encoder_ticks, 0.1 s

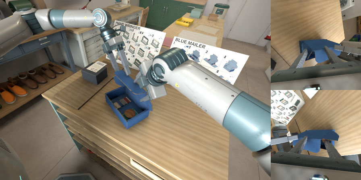R joints 97 43 -88 121 -91 61 -74, 574 -64 183, 25 48 -84, -37 -75 -54, 78. L joints 94 40 -85 99 -67 70 -128, 613 78 183, -4 -54 -84, -7 -84 54, 78. Torso joints 701. Base. Camera 231 -298 576, 58 44 -69, 65 -76 6
3157,2541,1041,3419,1013,2743,1201,78,3114,2500,1080,3173,1282,2842,596,78,701,0,0,2048

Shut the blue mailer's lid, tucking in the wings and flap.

3129,2538,1033,3429,1047,2731,1085,78,3083,2504,1083,3185,1301,2876,481,78,710,0,0,2048
